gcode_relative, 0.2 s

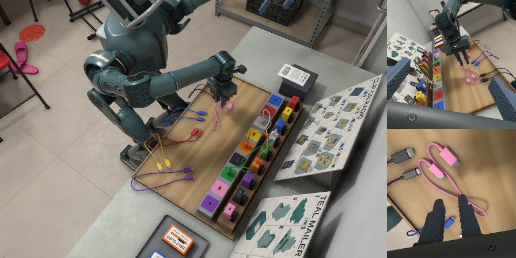R 453 -48 87, 1 1 -100, 96 -28 1, 20. L 477 287 305, -7 -98 -19, -77 18 -61, 110. Base. Camera 774 -768 1081, -29 47 -84, 85 52 0

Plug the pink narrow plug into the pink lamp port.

T1 G91 G1 X-8.1 Y13.8 Z-1.3 A-8.9 B2.6 C11.0 S19.7
